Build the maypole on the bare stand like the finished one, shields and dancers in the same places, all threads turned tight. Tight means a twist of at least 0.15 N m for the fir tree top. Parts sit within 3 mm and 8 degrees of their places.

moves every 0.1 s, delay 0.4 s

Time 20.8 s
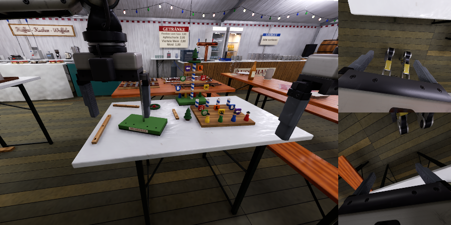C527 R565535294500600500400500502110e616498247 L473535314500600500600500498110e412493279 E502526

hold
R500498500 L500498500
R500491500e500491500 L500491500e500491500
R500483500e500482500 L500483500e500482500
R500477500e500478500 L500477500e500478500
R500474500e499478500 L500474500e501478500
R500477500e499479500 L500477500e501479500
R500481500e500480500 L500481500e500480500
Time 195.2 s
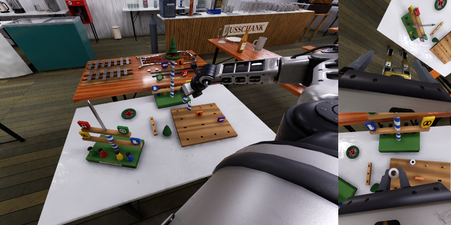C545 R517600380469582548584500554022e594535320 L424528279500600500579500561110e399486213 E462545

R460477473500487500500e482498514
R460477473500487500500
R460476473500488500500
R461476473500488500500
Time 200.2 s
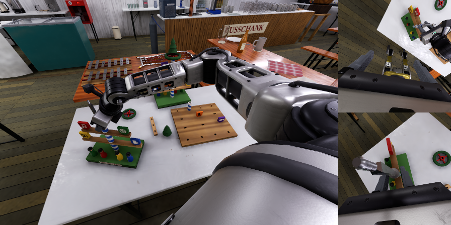C545 R434598327443582509517501599032e534543338 L424528279500600500579500561110e399486213 E462545

R521479502500502499500
R527485510500506497500
R532493519500510496500e526489501
R538500526500514495500
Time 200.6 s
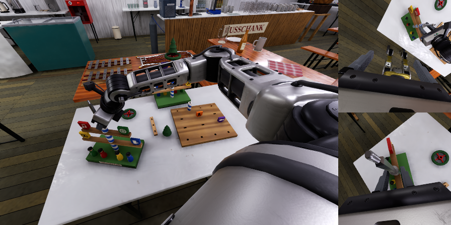C545 R437594327444582509517501598032e538540339 L424528279500600500579500561110e399486213 E462545

R541505530500517494500
R538514529500519493500
R531524526499520492500
R522537522498522491500
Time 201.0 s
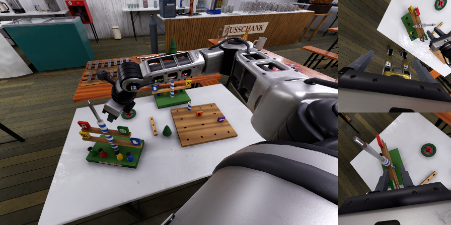C545 R452589335450585517531499595032e549536339 L424528279500600500579500562110e399486213 E462545

R516546517497523491500e484512501
R513550514496523491500
R513550514496523491500
R515549513495524491500
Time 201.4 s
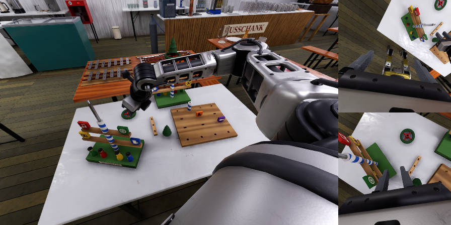C545 R465600347468590529559495581032e554539339 L424528279500600500579500561110e399486213 E462545

R516545512495523492500
R515538510495520494500
R513531509496517495500
R509522507497512496500
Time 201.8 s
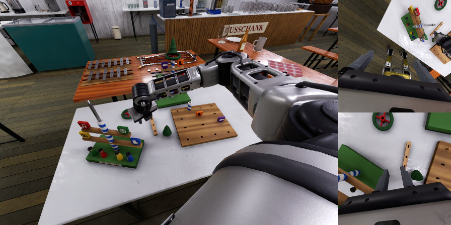C545 R472622353492595529583490555032e545547338 L424528279500600500579500561110e399486213 E462545

R506514504499508498500
R504507502499505499500
R502504501
hold
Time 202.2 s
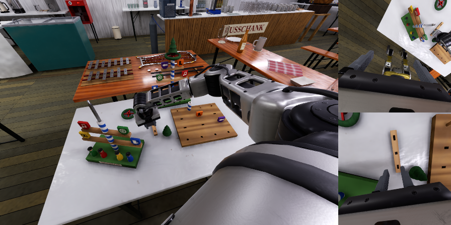C545 R477636357507597523593486533032e539554336 L424528279500600500579500561110e399486213 E462545

R500500500500500500500
hold
hold
hold
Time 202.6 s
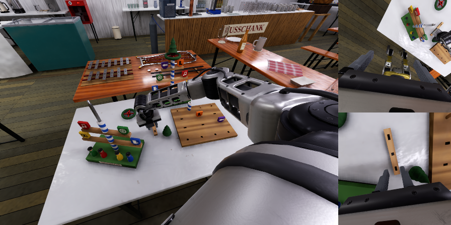C545 R479639357509597522595485529032e539555336 L424528279500600500579500561110e399486213 E462545

R500505501
R501510502
R502516503501500500500
R503519505
R503516504
R501511503
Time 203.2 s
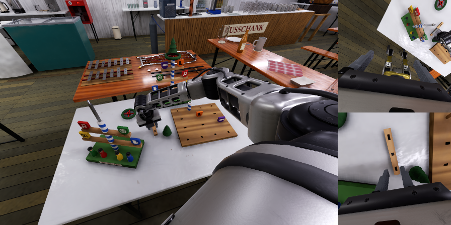C545 R479640358509597522595485529032e538556335 L424528279500600500579500561110e399486213 E462545

R500507502500500500500
hold
R501501500
R500501500500500500468
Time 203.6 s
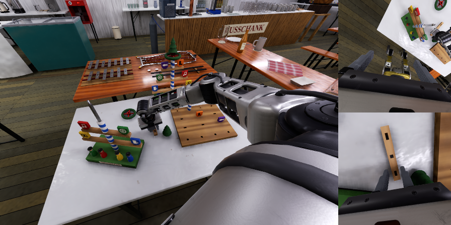C545 R480647360509597523595485528032e537560334 L424528279500600500579500561110e399486213 E462545

hold
hold
hold
hold
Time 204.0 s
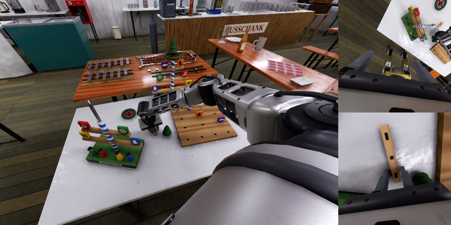C545 R480648360509597523595485528030e536560334 L424528279500600500579500561110e399486213 E462545

hold
R500494500499500502500
R499485499498500505500
R496472498498499509500
R492462495497497510500e523479507
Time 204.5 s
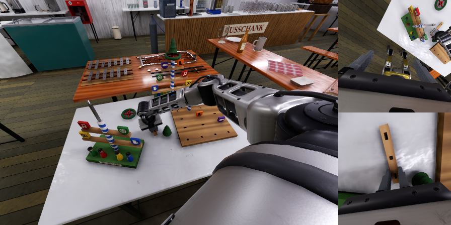C545 R480648360509597523595485528019e536560334 L424528279500600500579500561110e399486213 E462545

R488455489497494507500
R485452484499490503500
R483452483500488500500
R483452483499488500500
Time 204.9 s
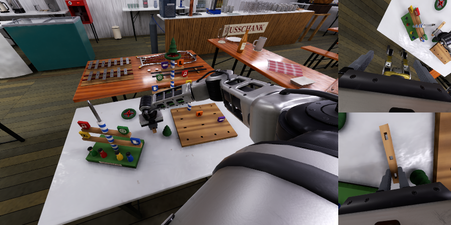C545 R478637359497598520595497531019e545554336 L424528279500600500579500561110e399486213 E462545

R483451482499487500500
R484451482500485500500
R483451482500484500500
R484452483500483500500e489478502
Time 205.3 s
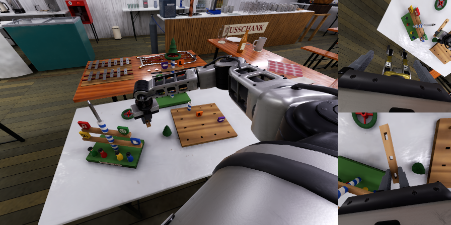C545 R471616351491598517589500546019e546546338 L424528279500600500579500562110e399486213 E462545

R484451484501482500500e491476501 Le501499500
R485450484501480501500e490478501
R485451484500479501500e489478499
R484452483500478501500
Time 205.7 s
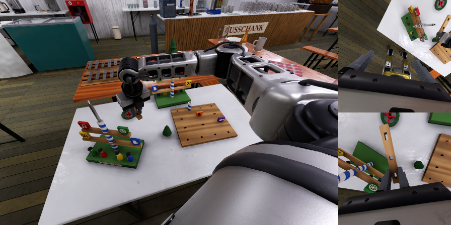C545 R464594343487598515575500566019e543537340 L424528279500600500579500561110e399486213 E462545

R483455480500477500500
R480460477500477500500
R480474476500480499500
R481488477500484499500
